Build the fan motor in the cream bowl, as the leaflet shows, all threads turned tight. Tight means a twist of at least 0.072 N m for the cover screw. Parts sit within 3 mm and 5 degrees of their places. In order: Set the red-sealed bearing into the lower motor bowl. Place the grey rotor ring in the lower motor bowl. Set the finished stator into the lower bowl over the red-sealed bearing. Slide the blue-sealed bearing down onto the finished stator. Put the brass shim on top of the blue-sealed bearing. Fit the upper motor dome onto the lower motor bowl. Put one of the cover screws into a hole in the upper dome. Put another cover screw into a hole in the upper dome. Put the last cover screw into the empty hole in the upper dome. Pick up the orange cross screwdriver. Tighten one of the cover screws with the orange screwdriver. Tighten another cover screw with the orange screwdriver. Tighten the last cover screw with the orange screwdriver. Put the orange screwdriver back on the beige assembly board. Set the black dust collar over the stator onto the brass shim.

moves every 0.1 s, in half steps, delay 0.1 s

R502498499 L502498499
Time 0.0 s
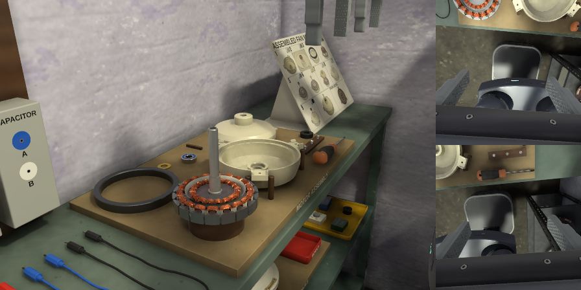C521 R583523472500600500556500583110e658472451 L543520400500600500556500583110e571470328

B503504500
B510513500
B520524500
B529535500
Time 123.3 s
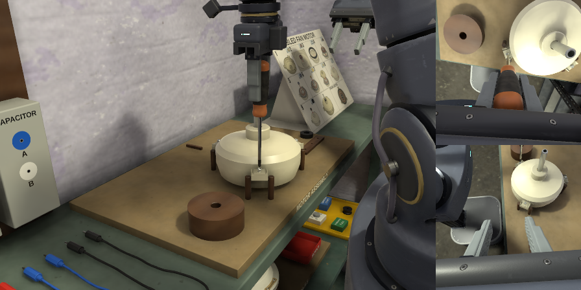C521 R572535476461571442417500556047e629460447 L519547422500600500528500596029e535456352

L500498496500388500500
L500498496501388502500
L501498495501388502500
L501498495500388500500e540498514
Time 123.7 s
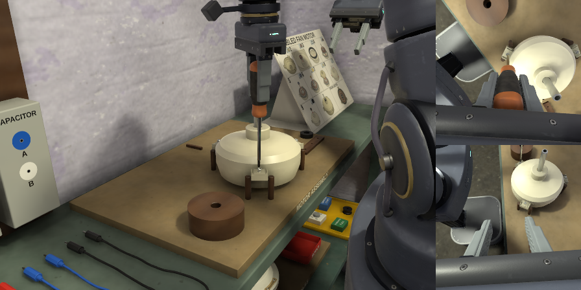C521 R572535476461571442417500556047e629460447 L519547421500600500448500585029e542455354

L501498495500396500500
L502498496500434500500
hold
L500498496500496500500
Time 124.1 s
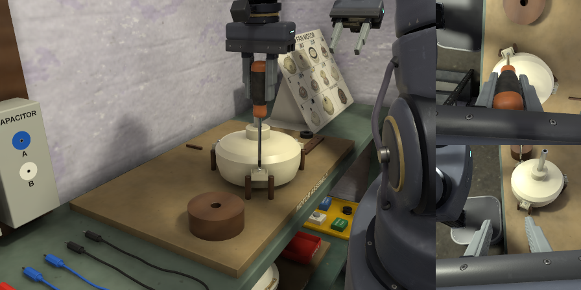C521 R572535476461571442417500556047e629460447 L519547421500600500413500549029e547455356

hold
L501498497
hold
L501500497
L501504497
L500510496
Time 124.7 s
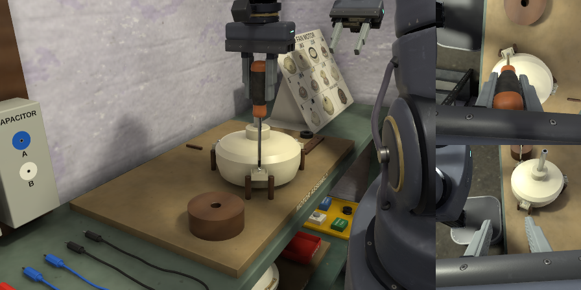C521 R572535476461571442417500556047e629460447 L519547421500600500413500549029e547455356

L500512496500502500500
L501508497500516500500
L499506498500534500500
L499506498500568500500
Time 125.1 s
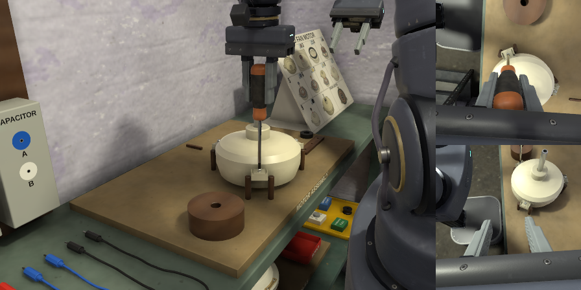C521 R572535476461571442417499556047e629460447 L519548421500600500417500556029e546455356

L499506498500596500500
L499506498500610500500
L497506499500614500500
L500506500500612500500
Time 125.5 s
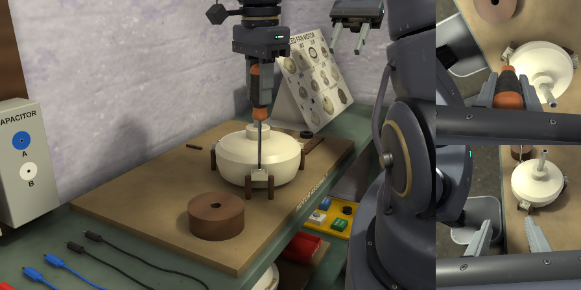C521 R572535476461571442417499556047e629460447 L519548421500600500472500596029e539455354

L500508500500614500500
L500508500502614499500
L499508498502614499500
L502508499502614499500
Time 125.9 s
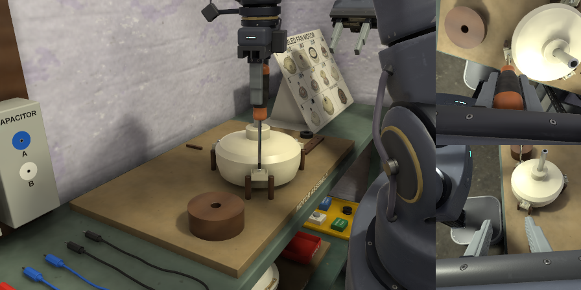C521 R572535476461571442417499556047e629460447 L519548422500600499552501585029e532456352

L502508499503614501500
L502508499503612501500
L502508499502614499500
L502508499502614499500
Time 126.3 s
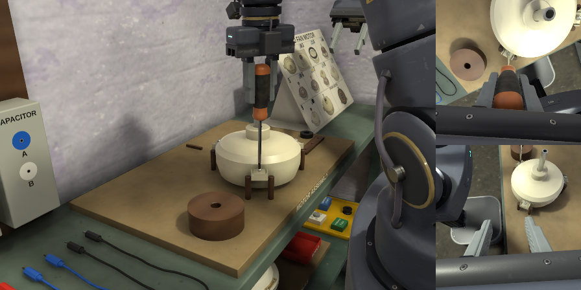C521 R572535476461571442417499556047e629460447 L519548422500600499598500520029e526458351

L503508498502616499500
L502508496502614499500
L502508496502614499500
L502508496502614499500
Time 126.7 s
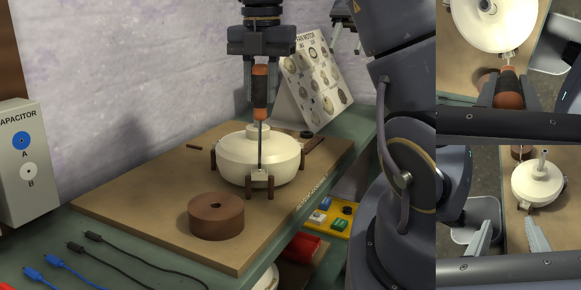C521 R572535476461571442417499556047e629460447 L520548422500600499580500441029e521460350

L501508495502616499500
L501508495502614499500
L501508495502614499500
L500508496502612499500
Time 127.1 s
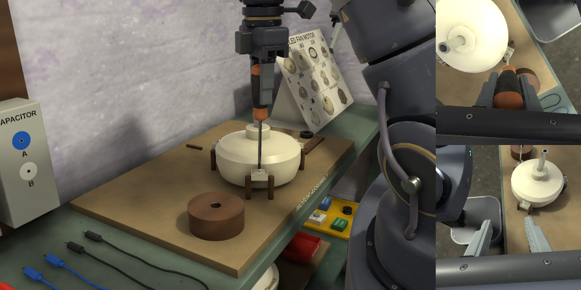C521 R572535476461571442417499556047e629460447 L520548421499600499510500401029e515462348

L500506496501608497500
L500500496502570499500
L501494497502524499500
L501492497502490499500
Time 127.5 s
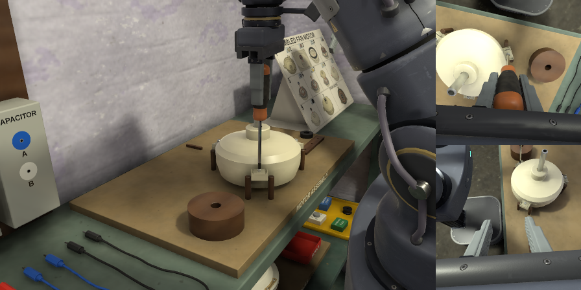C521 R572535476461571442417500556047e629460447 L520548421500600500451500413029e511464347

L502492499500466500500
L502496499500432500500
L502496499500404500500
L502496499500392500500
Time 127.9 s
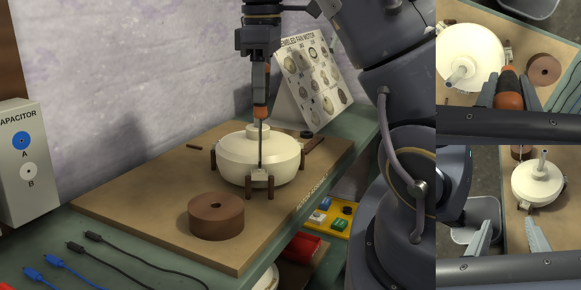C521 R572535476461571442417500556047e629460447 L520547421500600500486500401029e515462348

L500496500500390500500
L500498500500390500500
L499498498500388500500
L497498499501388502500
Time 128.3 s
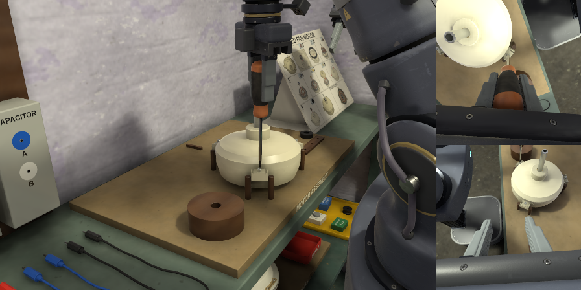C521 R572535476461571442417500556047e629460447 L520547422500600500563500422029e520460349

L497498499501388502500
L499498498500386500500
L499498498500388500500
L498500497500388500500
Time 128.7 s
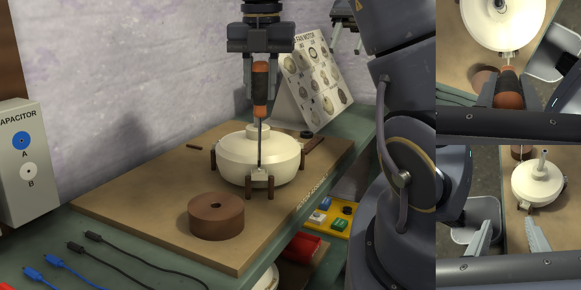C521 R572535476461571442417500556047e629460447 L519547422500600500600500494029e526458350

L498500497500388500500
L498498497502388499500
L498498497500388500500e534492506
L499498494500388500500
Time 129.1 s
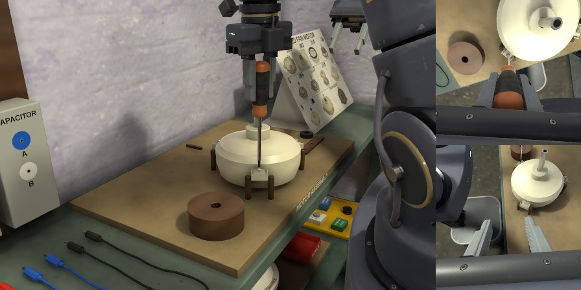C521 R572535476461571442417500556047e629460447 L519547422500600500572500570029e532456351

L500498496500388500500
L499500494500388500500
L499500494500386500500
L501498495501388502500
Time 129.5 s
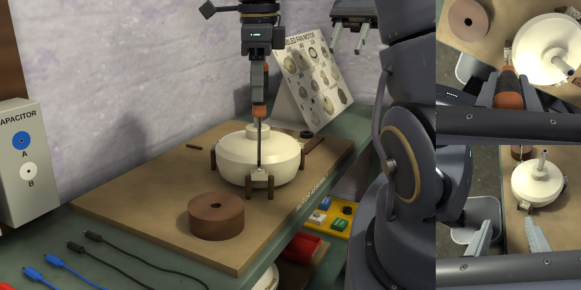C521 R572535476461571442417500556047e629460447 L518547421500600500497500600029e538455353

L501498495501386502500
L503498494500388500500
L501498495500396500500
L502498496500434500500
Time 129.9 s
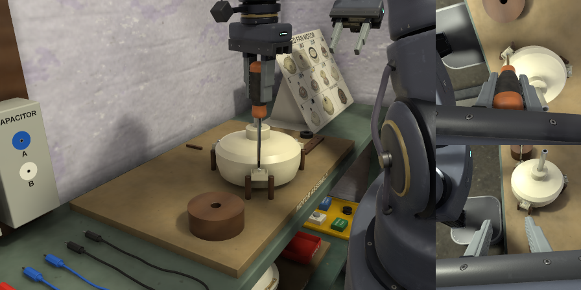C521 R572535476461571442417500556047e629460447 L519547421500600500431500573029e543455354

L501498497500474500500
hold
L501498497
hold
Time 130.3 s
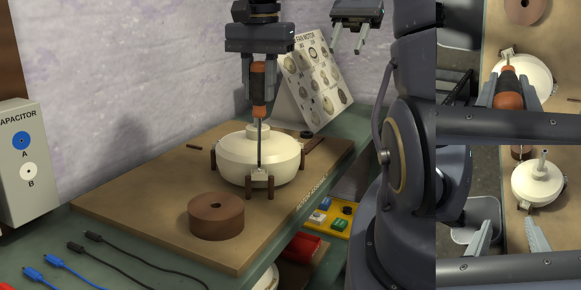C521 R572535476461571442417500556047e629460447 L519547421500600500413500549029e546455355

L501500497
L501504497
L501508497
L501512497500502500500
L500508496500514500500
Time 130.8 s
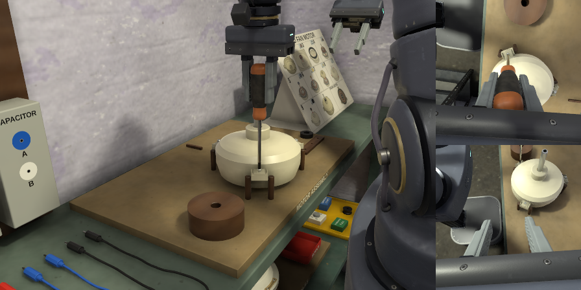C521 R572535476461571442417499556047e629460447 L519548421500600500413500550029e545455356

L500506496501534502500
L499506498500568500500
L497506499500598500500
L497506499500612500500
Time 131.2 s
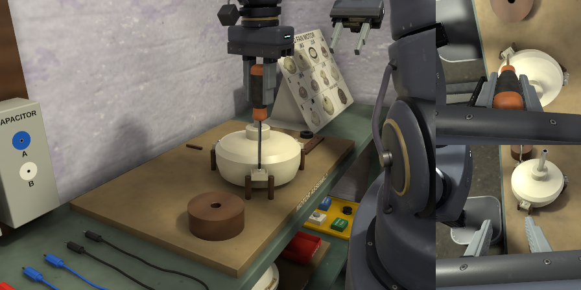C521 R572535476461571442417499556047e629460447 L519548421500600500444500583029e541455355

L499506498500614500500
L500506500500614500500
L500506500500614500500
L500508500502614499500
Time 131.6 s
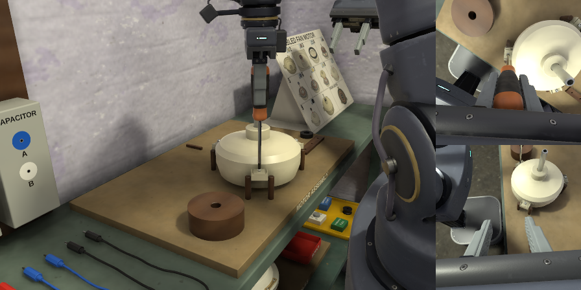C521 R572535476461571442417499556047e629460447 L519548422500600499523501597029e535456353

L502508499502616499500
L502508499503612501500
L502508499502614499500
L502508499502614499500
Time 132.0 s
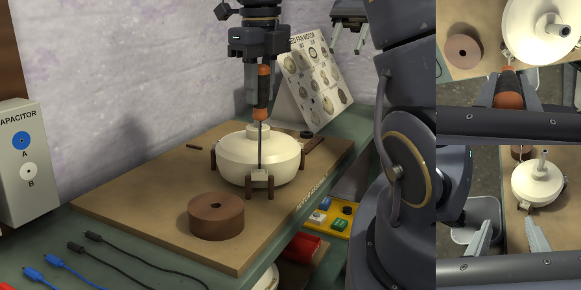C521 R572535476461571442417499556047e629460447 L519548422500600499587500548029e528458351

L503508498502614499500
L503508498503616501500
L502508496502616499500
L502508496502616499500
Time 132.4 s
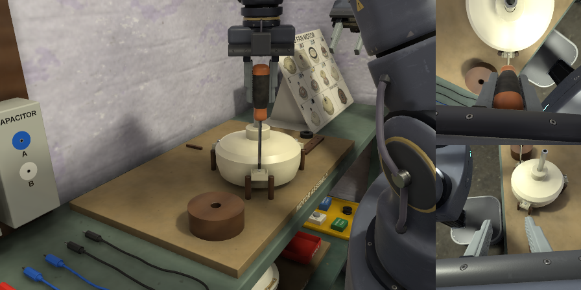C521 R572535476461571442417499556047e629460447 L520548422500600499595500468029e523459350

L502508496502614499500
L502508496502614499500
L501508495502616499500
L501508495502614499500
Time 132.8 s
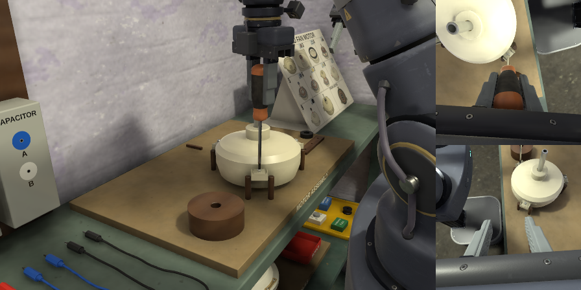C521 R572535476461571442417499556047e629460447 L520548422499600499541500409029e517461349

L501508495502616499500
L500508496502612499500
L500506496502608499500
L500500496500570500500
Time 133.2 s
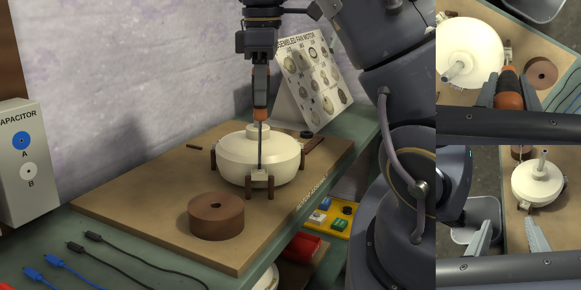C521 R572535476461571442417499556047e629460447 L520548421500600500470500405029e513464348

L501494497500524500500
L501492497502490499500
L502492496502466499500
L502496499500434500500
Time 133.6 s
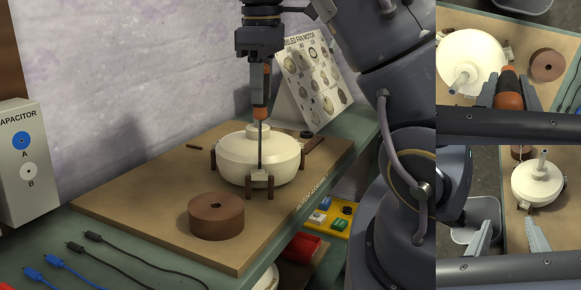C521 R572535476461571442417500556047e629460447 L520548421500600500462500407029e511464347

L503496501500406500500
L500496500500390500500
L500496500500388500500
L500498500500388500500
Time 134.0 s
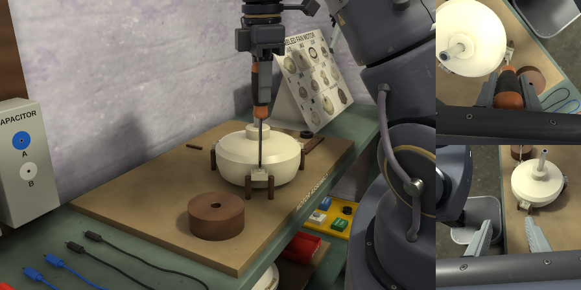C521 R572535476461571442417500556047e629460447 L520547421500600500525500403029e515462347

L500498500500386500500
L497498499500388500500
L497498499500388500500
L499498498500388500500
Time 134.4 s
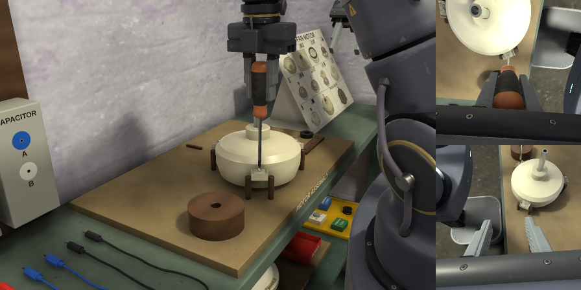C521 R572535476461571442417500556047e629460447 L520547422500600500593500463029e522459349

L498498497500386500500
L498500497500388500500
L498500497500388500500
L498498497500388500500
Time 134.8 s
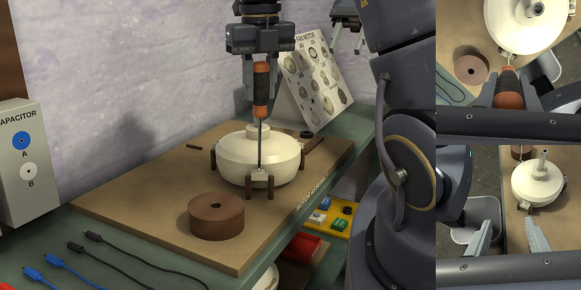C521 R572535476461571442417500556047e629460447 L519547422500600500590500544029e527457350

L497498495500386500500e535492508
L499498494500386500500
L500498496500388500500
L500500496500388500500
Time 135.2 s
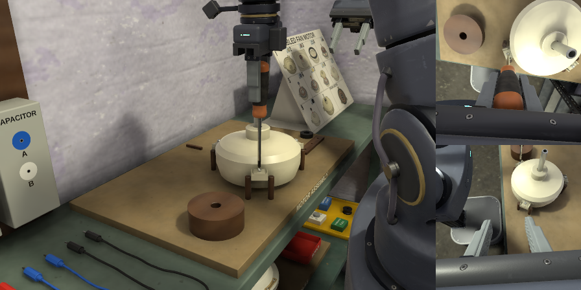C521 R572535476461571442417500556047e629460447 L519547422500600500527500596029e534456352

L499500494501390502500
L500498493501388502500
L501498495500386500500
L501498495500386500500
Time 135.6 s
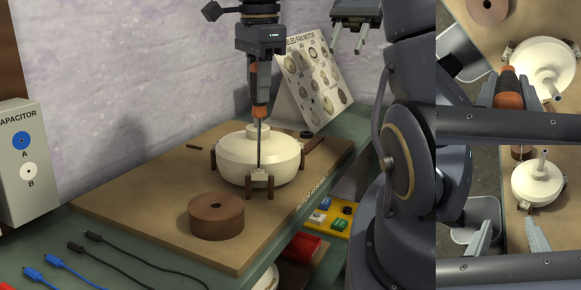C521 R572535476461571442417499556047e629460447 L519547421500600500448500586029e541455353

L502498496500394500500
L502498496500434500500
hold
hold
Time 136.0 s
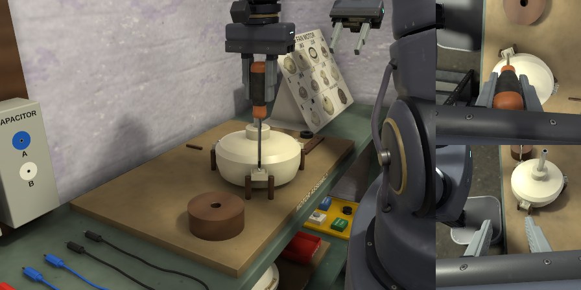C521 R572535476461571442417500556047e629460447 L519547421500600500413500549029e545455355

L501498497500500500500
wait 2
L500500496
L500504496
L501508497
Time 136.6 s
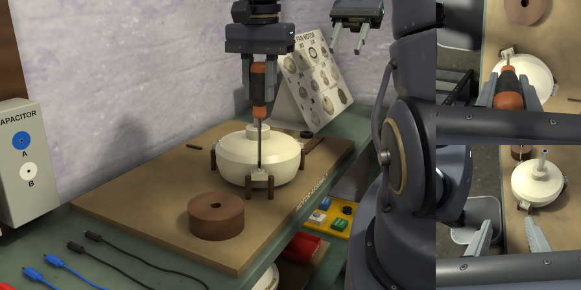C521 R572535476461571442417500556047e629460447 L519548421500600500413500549029e545455355

L501512497500502500500
L501508497500514500500
L500506496500534500500
L499506498500564500500
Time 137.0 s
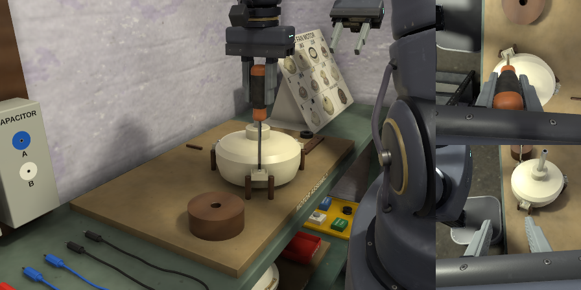C521 R572535476461571442417499556047e629460447 L519548421500600500420500559029e544455355

L499506498500590500500
L499506498500602500500
L499506498500608500500
L499506498500608500500
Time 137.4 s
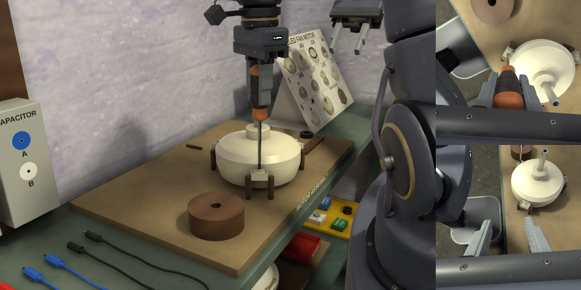C521 R572535476461571442417499556047e629460447 L519549421500600500478500597029e538456353

L500506500500606500500
L500506500500608500500
L500506500502606499500
L502506499502606499500
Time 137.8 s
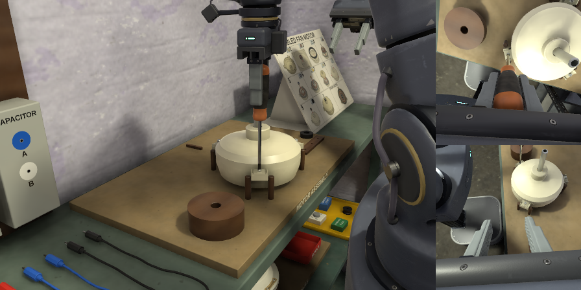C521 R572535476461571442417499556047e629460447 L519549422500600499552501586029e532457352

L502506499502608499500
L502506499502608499500
L503506498502606499500
L503506498503606501500
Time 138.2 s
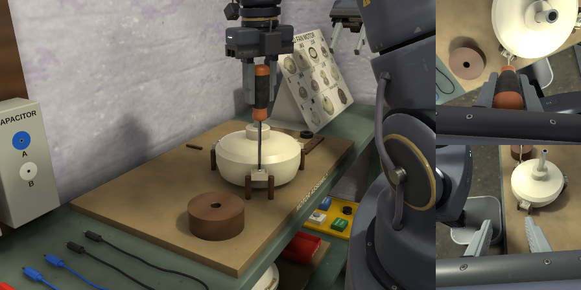C521 R572535476461571442417499556047e629460447 L519549422500600499597500524029e526458351

L503506498503606501500
L502506496502606499500
L502506496502608499500
L502506496502606499500
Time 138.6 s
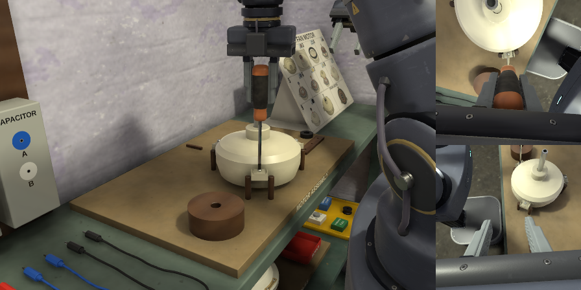C521 R572535476461571442417499556047e629460447 L520549422500600499591500459029e522460350

L502506496502608499500
L502506496502608499500
L501506495502606499500
L501506495502608499500
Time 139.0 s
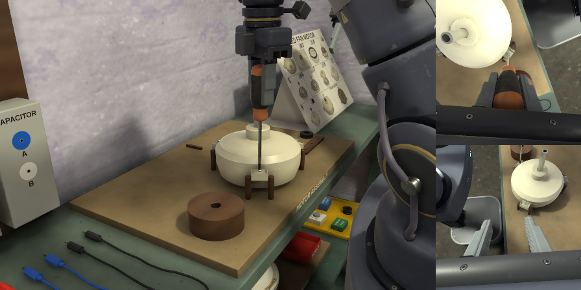C521 R572535476461571442417500556047e629460447 L520549421499600500526500403029e515462348

L501506495502598499500
L502506496500566500500
hold
hold
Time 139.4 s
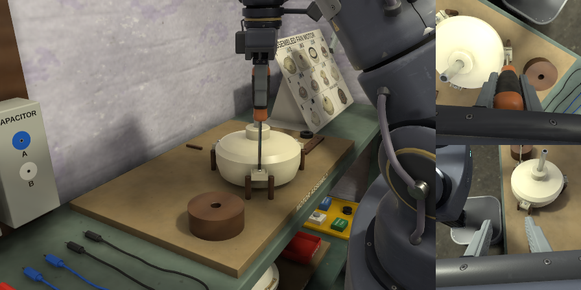C521 R572535476461571442417500556047e629460447 L520549421499600500480499402029e512464348

hold
L501494497
L501484497502500499500
L501468497502482499500
L501462497500458500500
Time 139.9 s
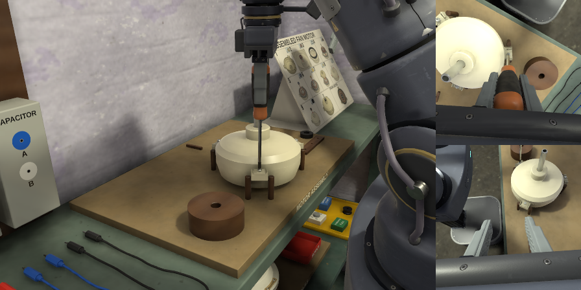C521 R572535476461571442417500556047e629460447 L520546421500600500484500401029e513463346

L491470501500430500500
L478478506500410500500
L463484512500398500500
L454490520500392500500
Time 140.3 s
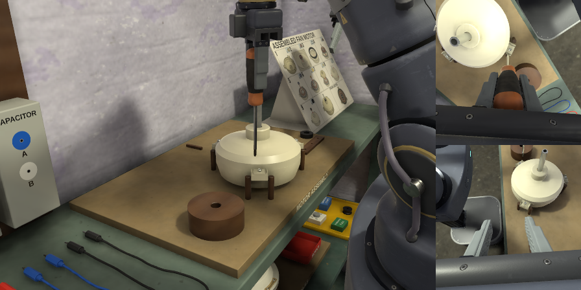C521 R572535476461571442417500556047e629460447 L516541423500600500544500410029e517461347

L445494532500388500500
L441494541500390500500
L443496553501390502500
L449498564501388502500
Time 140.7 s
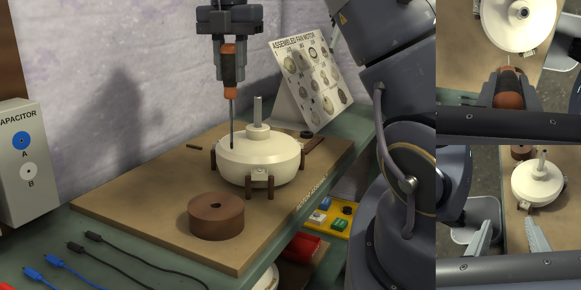C521 R572535476461571442417499556047e629460447 L503540432500600500596500471029e517464357

L460500571501388502500
L472500572500390500500
L485500573503388501500
L494502570503390501500
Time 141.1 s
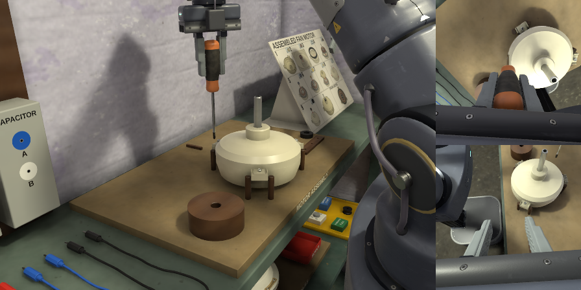C521 R572535476461571442417500556047e629460447 L497540448500600500586500552029e520473374

L504502560501394502500
L510504550500400500500
L513502534502420499500
L509502520502442499500
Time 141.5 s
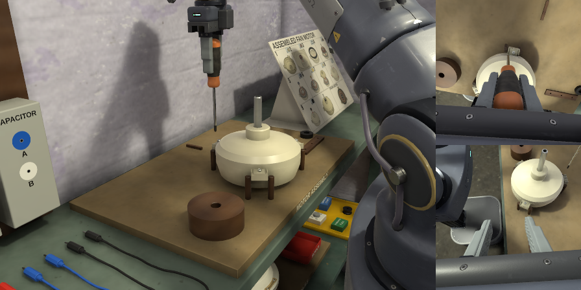C521 R572535476461571442417499556047e629460447 L498541459500600499537500593029e524479384

L504500507501468502500
hold
hold
hold
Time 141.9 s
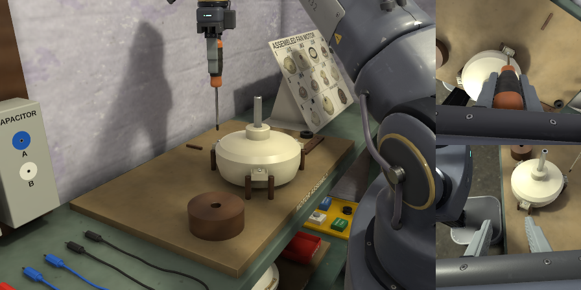C521 R572535476461571442417500556047e629460447 L499541461500600500518500598029e525482387

hold
L502512496
L503526498
L502526496
L502518496
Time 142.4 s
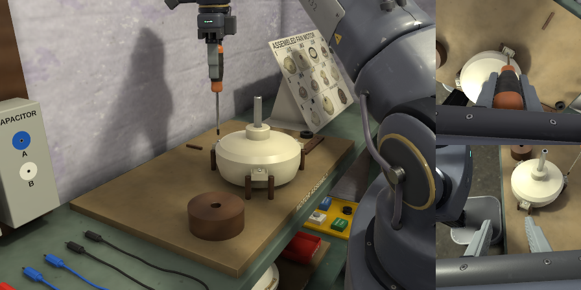C521 R572535476461571442417500556047e629460447 L499545461500600500518500598029e525482387

L501512497
L501512497502502499500
L501508497500516500500
L501504497500534500500
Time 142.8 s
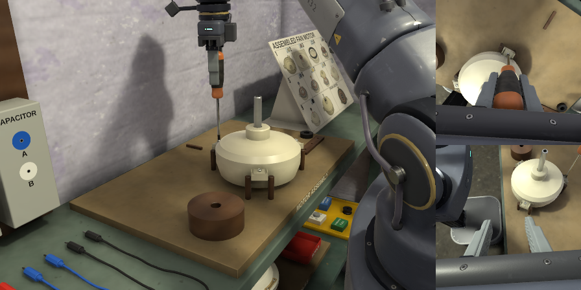C521 R572535476461571442417499556047e629460447 L499548461500600500522500597029e525482387

L501504497500564500500
L502504499500590500500
L502504499500602500500
L502504499500606500500
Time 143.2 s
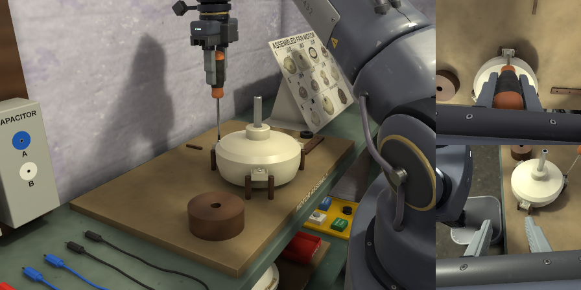C521 R572535476461571442417499556047e629460447 L500548461500600500572500569029e523483387

L503504498500604500500
L503504498500604500500
L503504498502606499500
L502504496502604499500
